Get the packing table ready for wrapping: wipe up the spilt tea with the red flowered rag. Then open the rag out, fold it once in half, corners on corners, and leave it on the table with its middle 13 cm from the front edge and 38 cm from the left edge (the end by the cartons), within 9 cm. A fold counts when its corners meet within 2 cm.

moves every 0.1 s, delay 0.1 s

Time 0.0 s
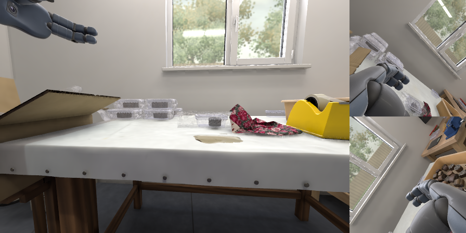C506 R582427296442502581579525556082t517489604i526592607m507592607e636477237 L454463313599511510511489401083t517511604i526408607m507408607e408531275 E505506

R499499499 L500499499
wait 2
R500499499e501500495 L499499499e502501493
Re502498490 L499500499e504501489
Re503496487 Le504500487
Re503496487 Le504500486
R499500500e503495485 L500500500e505498484
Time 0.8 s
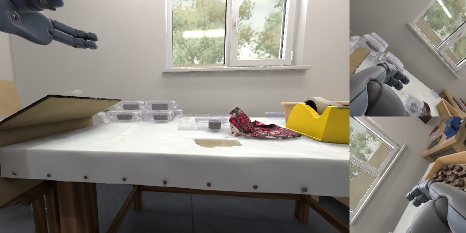C505 R581428301442502581579525556082t517489604i526592607m507592607e636476237 L453465319599511510511489401083t517511604i526408607m507408607e408532276 E505506

Re503493482 Le506498482
R499500499e503491480 Le506497480
Re503489479 L499500499e506495479
Re502486478 Le507494478
Re502485478 Le507493477
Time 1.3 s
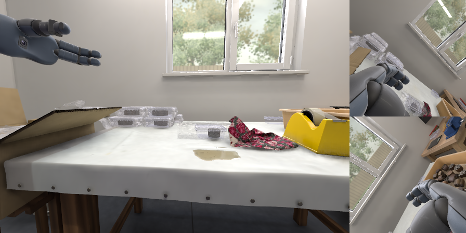C505 R582435300442502581579525556082t517489604i526592607m507592607e638476224 L453471318599511510511489401083t517511604i526408607m507408607e412536265 E505506

Re502483478 Le507491477
R499499498e501482479 L500500499e507490477
Re501481480 Le506489478
Re500481483 Le506489479
Re500482485 Le506488480
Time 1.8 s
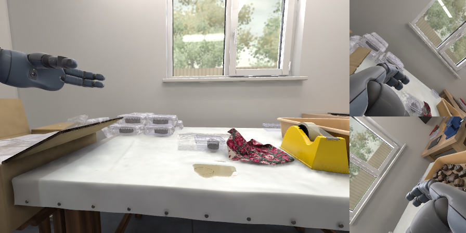C506 R581449306443502582580525555082t517489604i526592607m507592607e637480218 L452485324599511509510489401083t517511604i526408607m507408607e414544259 E505505

R499499499500499501500e500482486 Le506487481
R499498499e500482488 Le505486481
Re499481490 Le505485481
Re499481491 Le506485482
R500499498e499483492 L500499498e506485483
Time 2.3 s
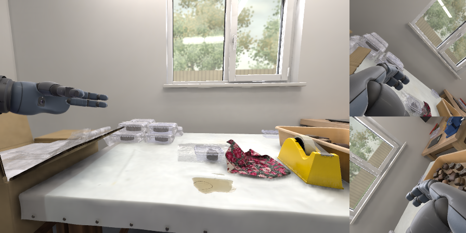C505 R583459304441502581579525557082t517489604i526592607m507592607e641479208 L455495321599511510511489401083t517511604i526408607m507408607e420547245 E505505

Re499486494 Le505486486
R499498499e499488497 Le503488489
R499498499e499491499 Le502489491
Re499493499 Le502491493
R500498498e499494499 Le502493495
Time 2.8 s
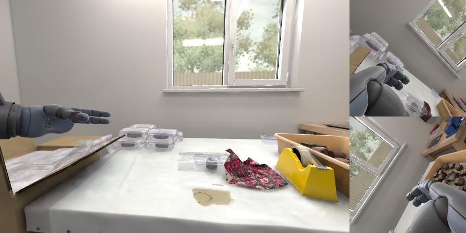C506 R582473305442502581579525556082t517489604i526592607m507592607e639485206 L454508323599511509511489401083t517511604i526408607m507408607e420554240 E505505

Re499497500
hold
R499497499
hold
hold
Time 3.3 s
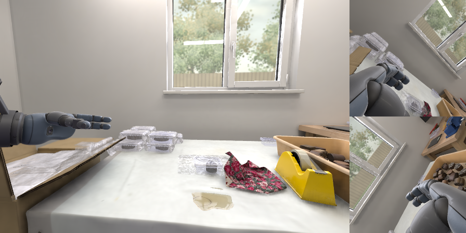C506 R583475307442502581579525556082t517489604i526592607m507592607e640487207 L455512325599511509511489401083t517511604i526408607m507408607e421555241 E505505

hold
E498507
E490529
E480561
E470589
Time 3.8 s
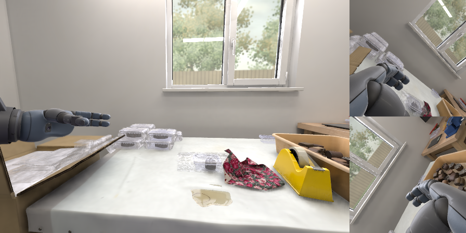C506 R582479305442502581579525556082t517489604i526592607m507592607e639491205 L454515323599511510511489401083t517511604i526408607m507408607e421559239 E504509

E466603
E469596
E478569
hold
hold
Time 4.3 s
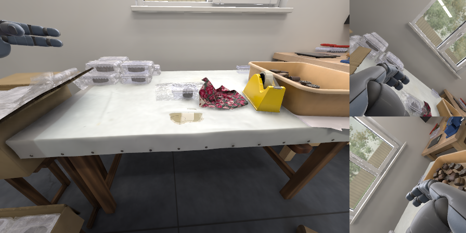C533 R569464317430502571569525568082t517489604i526592607m507592607e641476228 L440500315596511525526489404083t517511604i526408607m507408607e420544226 E495536

hold
hold
hold
hold
hold
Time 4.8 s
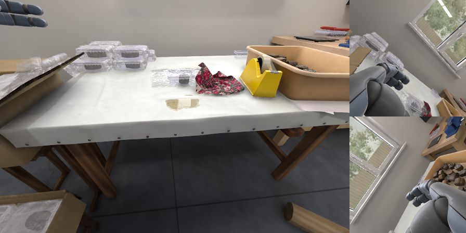C538 R567460321427502569567525570082t517489604i526592607m507592607e641472234 L437496315595511528529489405083t517511604i526408607m507408607e420540226 E494538

R500502499 L499501499
R500508500e499510503 L499508499e490506496
R500516500499500500500e499520505 L499516500e482514494
R499523501e500525505 L499523500499499500500e482519495
R499531505499500500500e499525506 L500526500e485521494
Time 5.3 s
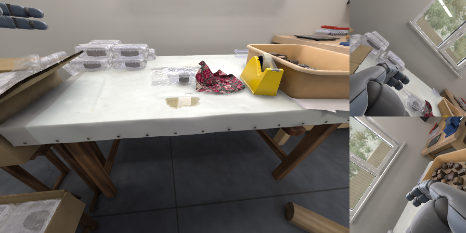C538 R567464322427503569567526570082t517489604i526592607m507592607e641477235 L437500315595511528529488405083t517511604i526408607m507408607e414544223 E494538

R499532507498500500500e499525508 L500523499e487520495
R499529507498500500500e499525509 L499520499e488519498
R499528506498500499500e499525510 L499519499e489519499
R499529507497500499500e498525510 L500519498e489519499
R499528507497500500500e498524510 L500518498e489518499
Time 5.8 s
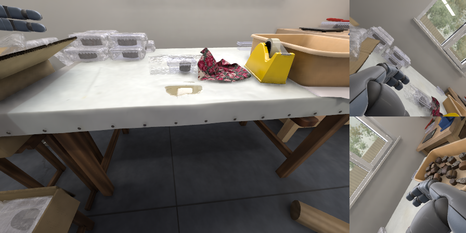C538 R569471323428506569568528568082t517489604i526592607m507592607e642479235 L439503313595511528529488405083t517511604i526408607m507408607e410544219 E494538

R499527507498500500500e499523510 L499516498e488517500
R499526506498500500500e499523510 L499515498e486516500
R499520505498500500500e499521509 L500512498501500500500e484515501
R500510502e499514506 Le485507501
R500502499e499506503 L500498498
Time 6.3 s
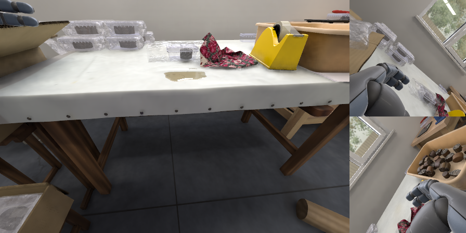C538 R568468326427509568567531567082t517489604i526592607m507592607e643471238 L440494310595511529530488405083t517511604i526408607m507408607e403534216 E494538

hold
hold
hold
R499501503499500498500t500502501i500498500m500498500 L505502503500500501500t500498501i500502500m500502500
R499502505499501496500t500511501i500488500m500488500 L512502508500501503500t500489501i500512500m500512500
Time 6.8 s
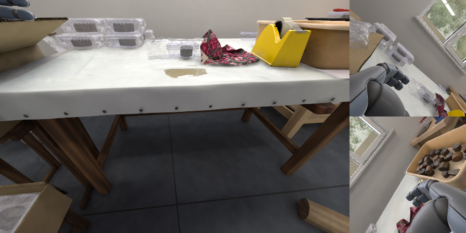C537 R568469320428509568567531567082t517489604i526592607m507592607e642473233 L439494304595511529530489405083t517511604i526408607m507408607e402535210 E494538

R498505510498502494500 L523504516499501506500
R496508515497502492500t500512501i500489500m500489500 L532506522499500509500t500487501i500511500m500511500
R495509518496503491500t500505501i500498500m500499500 L538507526499500510500t500488500i500512500m500512500
R494509519496503490500t500516500i500490500m500495500 L540508527499501510500t500495500i500503500m500501500
R494509519496503490500t500504500i500497500m500498500 L541508527499501511500t500485499i500510499m500505499
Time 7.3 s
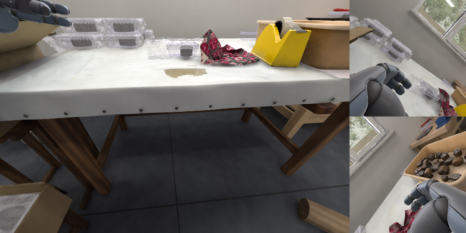C538 R566473328432523570574525563061t517503606i526579607m507579607e635485246 L455498316593525527530491405053t517494606i526425607m507425607e409534226 E494538

R494510519495503490500t501515499i500488499m500494500 L541508527499500511500t500497500i500503500m500501500
R494510519495503489500t500495500i500499500m500499500 L541507527499500511500t501485498i500513498m500507499
R494510519496502489500i500501500m500501500 L541508527499501511500t500502500i500501500m500501500
R494509519496503490500 L541508527499501510500t500504500i500501500m500501500e521486533
R494509518496503490500t500496499 L541508526499500510500i500498501m500498501e511478534
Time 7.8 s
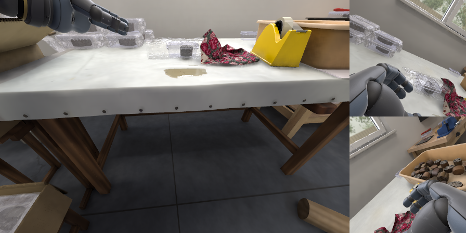C538 R563480339442542570581515557052t517507606i526575607m507575607e625491259 L477504331586544525530495405038t517484605i526431606m507431606e421529244 E494538

R493510518496503489500 L540507527499500511500e505471537
R493510519496503490500 L539507527499501511500e506467538
R494509519496503490500 L537508526499500510500e514469534
R495508517496502491500 L534507523499500509500e525475526
R496505511497501493500 L526504516500500506500e525483517
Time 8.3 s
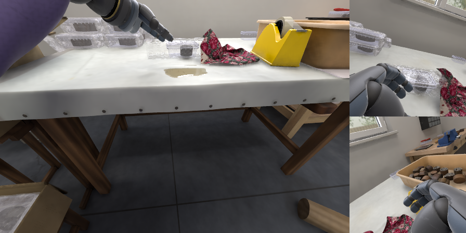C538 R560486349456558569585503552055t517505605i526576607m507576607e616491269 L498509346576560524530499405045t517490605i526429607m507429607e428514262 E494538

R497503506498501496500 L517502510500500504500e518490510
R498501503 L507501504
hold
hold
hold
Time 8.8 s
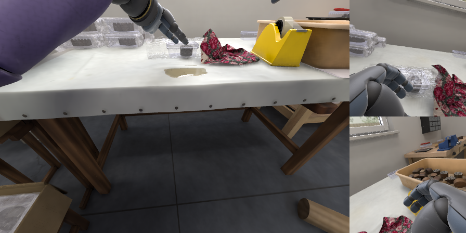C538 R559488352460562567586500551055t517505605i526576607m507576607e614491270 L505511351573564523530500405045t517490605i526429607m507429607e433511264 E494538

hold
hold
R499497498 L499498499
L499497498
R499497498
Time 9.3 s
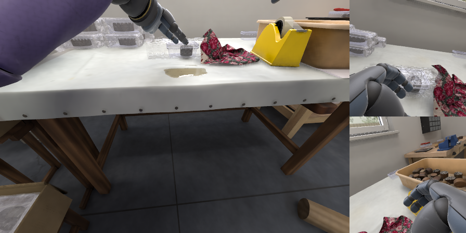C538 R559488352459562567586500551055t517505605i526576607m507576607e614491271 L505511351573564523530500405045t517490605i526429607m507429607e433511264 E494538

hold
hold
E500498
E501483
E503459
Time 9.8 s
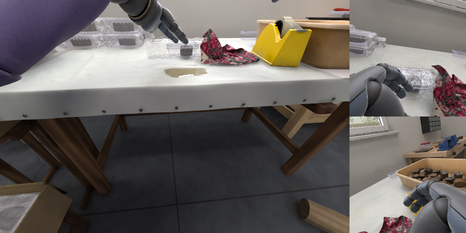C538 R559488352459562567586500551055t517505605i526576607m507576607e614491271 L504511350573564523530500405045t517490605i526429607m507429607e433511264 E494537

E504442
E504444
hold
hold
hold
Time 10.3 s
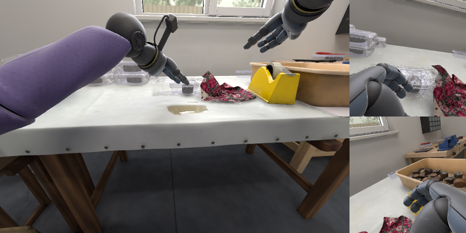C525 R560493355460562568587500550055t517505605i526576607m507576607e613496273 L505516355573564522529500404045t517490605i526429607m507429607e432517270 E495524

hold
hold
hold
hold
R497499503500501499500 L493498497
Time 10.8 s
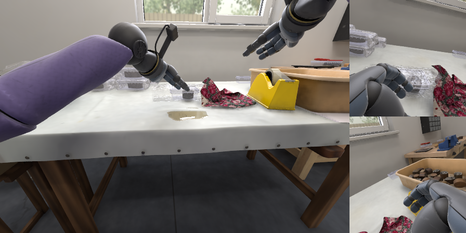C523 R561494355461562568587500550055t517505605i526576607m507576607e613497273 L506517354573564522529500404045t517490605i526429607m507429607e432517270 E495523

R493499507500503499500 L485497495500499499500
R488499514500504500500 L474496491501497498500
R484499520500505500500 L465494487501497497500
R481500524500507500500e469497521 L458494485501496496500
R480501526501508500500e466495521 L455494485501496496500
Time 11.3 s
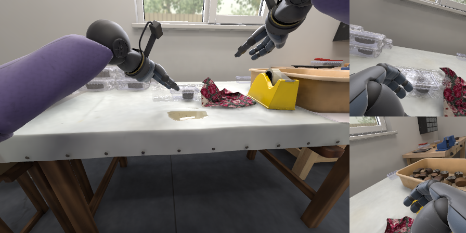C523 R555495363466562570590500544055t517505605i526576607m507576607e602497280 L493515350575562526532500405045t517490605i526429607m507429607e421522264 E495523

R479502527501508500500 L459494486501496497500
R478505528500507500500t500502500 L466494488501497498500
R477510529500507500500t500501500i500499500m500499500 L477496491501498498500
R476515530500507500500t500502500 L487497495
R476516530500507500500t500506501i500497500m500498500 L495498498e495497499
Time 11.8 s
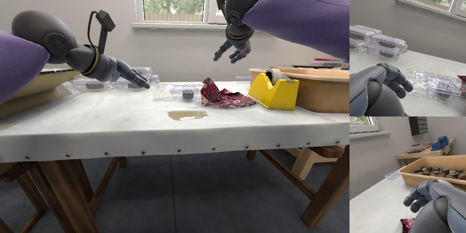C523 R544499379476562575595500530054t517506605i526575607m507575607e581495289 L476513345576557531538500407045t517490605i526429607m507429607e410525256 E495523

R479516527500506500500t500501500i500500499m500500499 Le498497501
R484512519501504500500t500504500i500497500m500498500
R491508511501503501500t500499500i500499500m500499500
R496502505
Rt500498500
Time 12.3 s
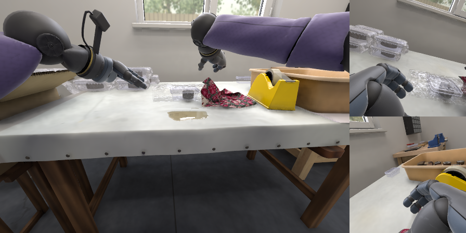C523 R536506390483562577598500522048t517509606i526573606m507573606e564493292 L475513344576557531538500407045t517490605i526429607m507429607e409525256 E495523

R501498499500500500500
hold
R501499498 L500498499500499500500
hold
R501500499
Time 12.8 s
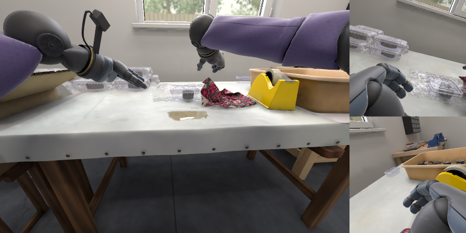C523 R535506390483562577598500522050t517507606i526573606m507573606e564493292 L475513344576557532539500408045t517490605i526429607m507429607e409525256 E495523

R501502500
R502506501
R503511503
R503514504
R503515504
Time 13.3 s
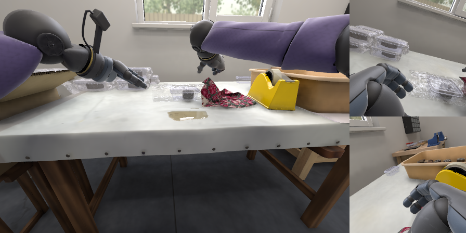C523 R536510392483562577598500522050t517507606i526573606m507573606e563494291 L475513344576557532539500408045t517490605i526429607m507429607e409525256 E495523

R504515504
R504515504
R503513503
R503508501
R502503499
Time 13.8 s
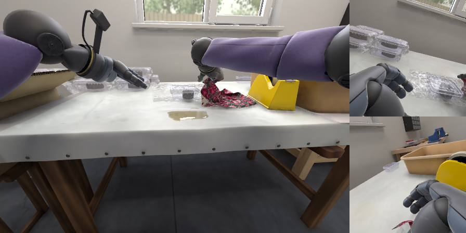C523 R538519395483562577598500522050t517507606i526573606m507573606e560496291 L475513344576557532539500408045t517490605i526429607m507429607e409525256 E495523

hold
hold
hold
hold
hold
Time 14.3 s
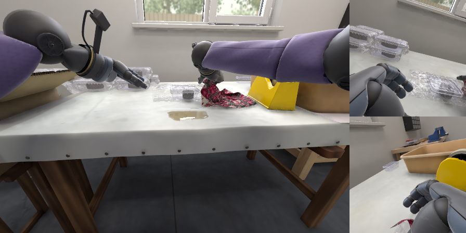C523 R538520395483562577598500522050t517507606i526573606m507573606e560496291 L475513344576557532539500408045t517490605i526429607m507429607e409525256 E495523

R501497498
hold
hold
hold
Rt500505500i500495500m500495500
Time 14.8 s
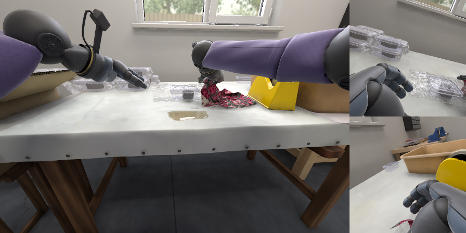C523 R538519395483562577598500522050t517507606i526573606m507573606e561496291 L475513344576557532539500408045t517490605i526429607m507429607e409525256 E495523

hold
R501499498i500495500m500495500
Rt500504500i500495500m500495500
Rt500504500i500495500m500495500
R501498498t500504500i500495500m500495500
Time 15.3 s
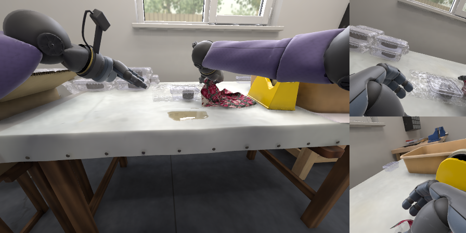C523 R538519395483562577598500522038t517513606i526566607m507566607e561496291 L475513344576557532539500408045t517490605i526429607m507429607e409525256 E495523

Rt500504500i500495500m500495500
Rt500504500i500495500m500495500
Rt500504500i500495500m500495500
Rt500504500i500495500m500495500
Rt500505500i500495500m500495500
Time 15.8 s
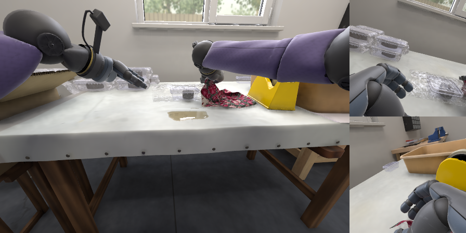C523 R539519395483562577598500522024t517519606i526559607m507559607e561496291 L475513344576557532539500408045t517490605i526429607m507429607e409525256 E495523

Rt500505500i500495500m500495500
Rt500505500i500495500m500495500
Rt500505500i500495500m500495500
Rt500505500i500495500m500495500
Rt500505500i500495500m500495500
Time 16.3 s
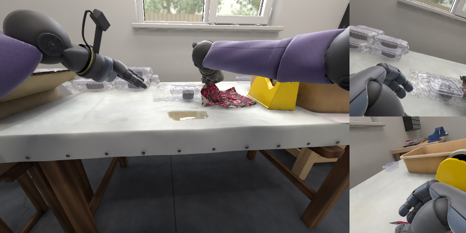C523 R539519395483562577598500522010t517526606i526551607m507551607e561496291 L475513344576557532539500408045t517490605i526429607m507429607e409525256 E495523

Rt499505500i500495500m500495500
Rt499506500i500495500m500495500
Rt500506500i500495500m500495500
Rt500506500i500495500m500495500
Rt500507500
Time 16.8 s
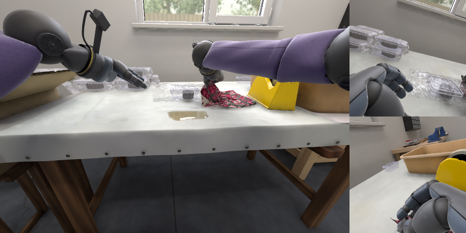C523 R539519395483562577598500522000t517532606i526544607m507544607e561496291 L475513344576557532539500408045t517490605i526429607m507429607e409525256 E495523

Rt500508499i500496499m500496499
Rt501516494i500490495m500493497
Rt503530487i500481489m500487494
Rt505539479i500475483m500484491
hold
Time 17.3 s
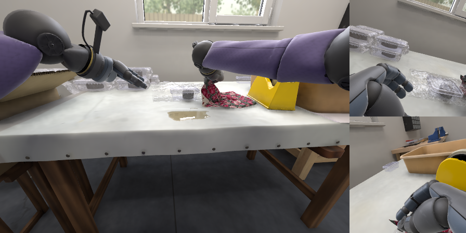C523 R539519395483562577598500522000t517535607i526542608m507543608e561496291 L475513344576557532539500408045t517490605i526429607m507429607e409525256 E495523

Ri500476483
hold
R501498499
hold
R501498498
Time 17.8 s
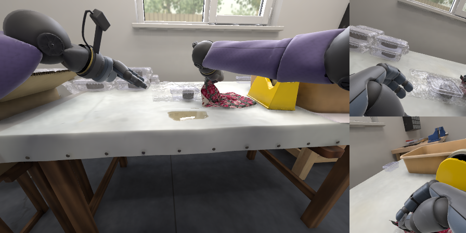C523 R539519395483562577598500522000t517537606i526542608m507542608e561496291 L475513344576557532539500408045t517490605i526429607m507429607e409525256 E495523

R501499498
R502499498
hold
hold
R501499499
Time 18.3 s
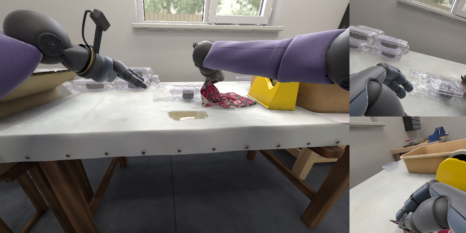C523 R539519395483562577598500522000t517537606i526542608m507542608e561496291 L475513344576557532539500408045t517490605i526429607m507429607e409525256 E495523

R502499499
hold
hold
R501499498
hold
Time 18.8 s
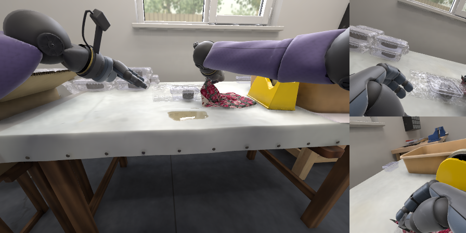C523 R539520395483562577598500522000t517537606i526542608m507542608e561496291 L475513344576557532539500408045t517490605i526429607m507429607e409525256 E495523

R502498498
hold
hold
R501499499
hold
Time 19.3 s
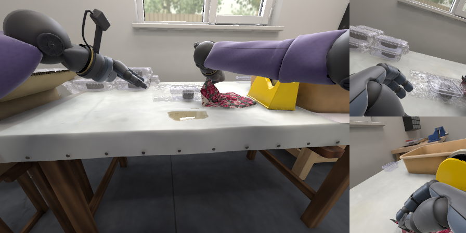C523 R540520395483562577598500522000t517537606i526542608m507542608e562496291 L475513344576557532539500408045t517490605i526429607m507429607e409525256 E495523

hold
hold
hold
hold
hold
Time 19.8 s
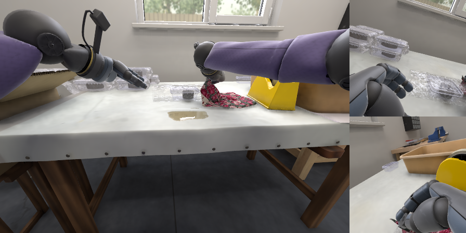C523 R540520395483562577598500522000t517537606i526542608m507542608e561496291 L475513344576557532539500408045t517490605i526429607m507429607e409525256 E495523

hold
hold
R503496498
R506493498
R510488498e509494502
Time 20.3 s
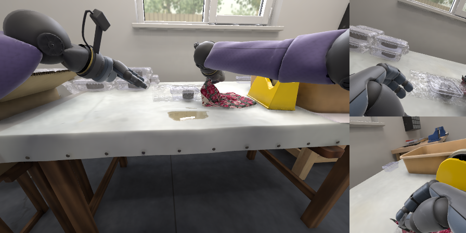C523 R541519395483562577598500522000t517537606i526542608m507542608e563496291 L475513344576557532539500408045t517490605i526429607m507429607e409525256 E495523

R513484498
R515479497500499500500
R514477495500497500500
R512473492501495500500
R510471491502493501500
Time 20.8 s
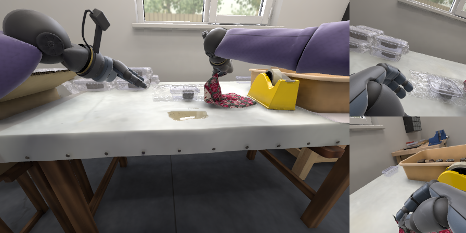C523 R547509394481562576597500525000t517537606i526542608m507542608e574494291 L475513344576557532539500408045t517490605i526429607m507429607e409525256 E495523

R509469490502491501500
R507469489502490500500
R507470489502491500500e523492497
R506472490502492501500e520491497
R505478493502494501500
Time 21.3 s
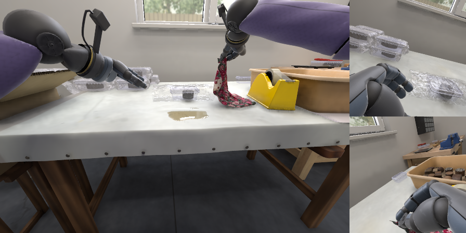C523 R551494389468559574592500540000t518538606i526542608m507542608e588491289 L475513344576557532539500408045t517490605i526429607m507429607e409525257 E495523

R502486495501496500500
R501493497 L500499499
R500497499500499500500
R500498499
hold
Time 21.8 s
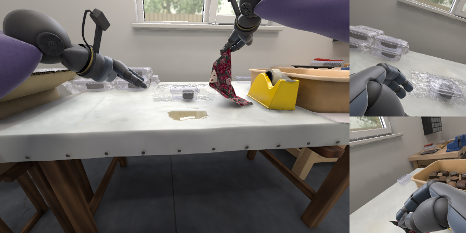C523 R552489388463558573589500545000t518538606i526542608m507542608e590490288 L475513344576557532539500408045t517490605i526429607m507429607e409525257 E495523

hold
R500499499
hold
hold
hold
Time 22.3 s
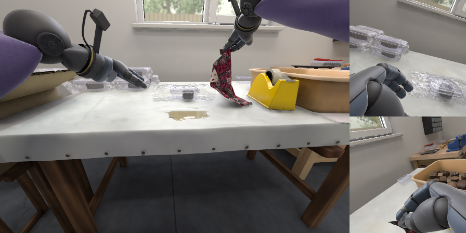C523 R552489388463558573589500545000t518538606i526542608m507542608e590490288 L475513344576557532539500408045t517490605i526429607m507429607e409525257 E495523

hold
hold
hold
hold
hold
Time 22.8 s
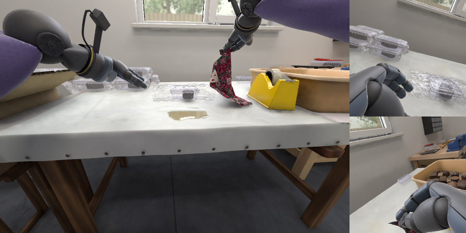C523 R552489388463558573589500545000t518539606i526542608m507542608e590490288 L475513344576557532539500408045t517490605i526429607m507429607e409525256 E495523

hold
hold
hold
hold
hold
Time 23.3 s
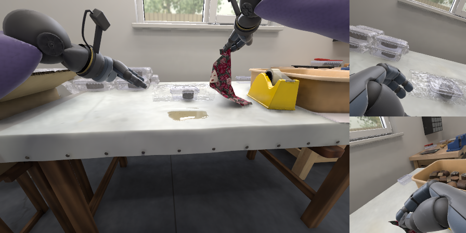C523 R552489388463558573589500545000t518539606i526542608m507542608e590490288 L475513344576557532539500408045t517490605i526429607m507429607e409525256 E495523

hold
R500495497
R500491496501499501500
R501484494502498501500
R502478491502498501500
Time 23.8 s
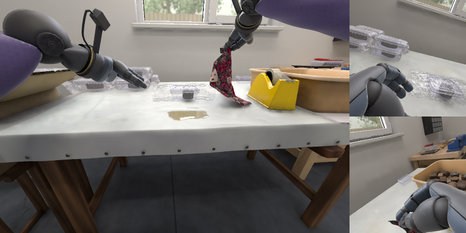C523 R552487387462557573589500546000t518539606i526542608m507542608e591489288 L475513344576557532539500408045t517490605i526429607m507429607e409525256 E495523

R502470489503497501500
R501465487503496501500
R499464484503495502500e509487498
R497465481503495502500e510488498
R494468479503495502500e507491498
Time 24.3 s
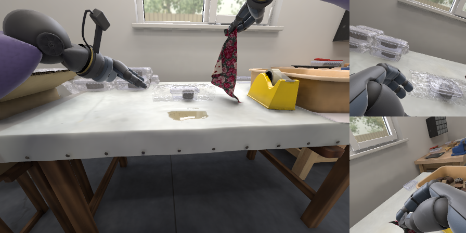C523 R552470381455552573585500552000t518538606i526542608m507542608e596484287 L475513344576557532539500408045t517490605i526429607m507429607e409525256 E495523

R491473477503495502500
R488476474503495502500
R485482473502495501500
R482486474502495501500
R481488475502495501500
